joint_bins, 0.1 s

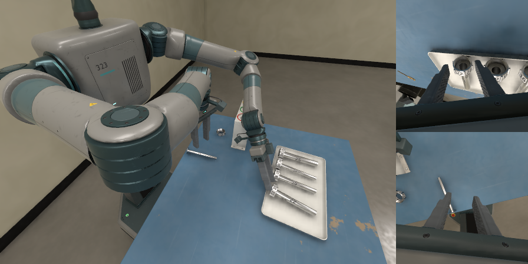R joints 95 6 -99 119 -90 80 -55, 406 67 192, 0 0 -100, -21 -98 0, 47. L joints 68 40 -94 104 -141 47 -92, 691 121 53, 53 -33 -78, 0 92 -39, 56. Torso joints 814. Base. Camera 681 -342 690, -42 60 -68, 84 54 -4

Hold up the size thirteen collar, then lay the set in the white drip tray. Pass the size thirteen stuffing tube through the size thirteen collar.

127 126 127 129 126 128 127 93 129 133 130 129 142 120 126 112 128 128 128 128
